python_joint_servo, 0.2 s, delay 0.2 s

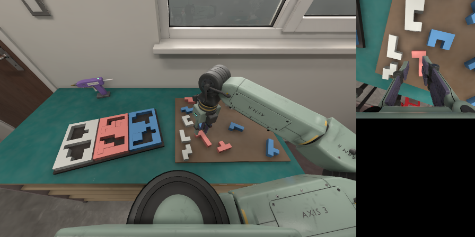R joints 88 99 -72 135 -71 96 25, 531 -100 83, 1 1 -100, 41 -91 -1, 31. Torso joints 592. Base. Head 0 50. Camera 233 0 517, 64 0 -77, 0 -100 0
arm.servo_j([1.530, 1.722, -1.249, 2.354, -1.232, 1.675, 0.444])
arm.gripper.move(0.031)
torso.move(0.592)
base.move(0.000, 0.000, 0.000)
head.move(0.001, 0.875)

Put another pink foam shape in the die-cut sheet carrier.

arm.servo_j([1.592, 1.703, -1.280, 2.348, -1.274, 1.676, 0.359])
head.move(0.003, 0.873)
